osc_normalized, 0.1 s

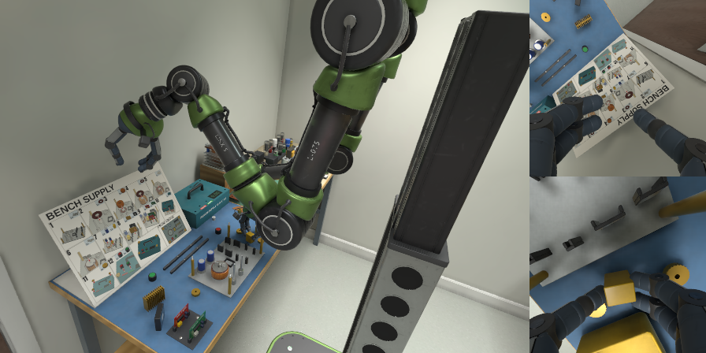R 383 -107 833, 0 0 -100, 93 -38 0, 20, tips 0 -17 143, 12 20 146, -12 20 146. L 535 268 1242, 37 4 -93, 64 71 29, 31, tips 0 25 145, 12 -23 146, -12 -23 146. Base. Camera -1 706 1556, 35 -82 -46, -89 -44 9

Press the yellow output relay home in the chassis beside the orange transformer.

[0.000, 0.002, 0.020, 0.000, 0.000, 0.000, 0.92, 0.000, -0.006, 0.007, 0.000, 0.000, 0.000, 0.000, 0.005, 0.006, 0.000, 0.000, 0.000, 0.000, 0.000, 0.000, 0.51, 0.000, 0.000, 0.000, 0.000, 0.000, 0.000, 0.000, 0.000, 0.000, 0.000, 0.000, 0.000]
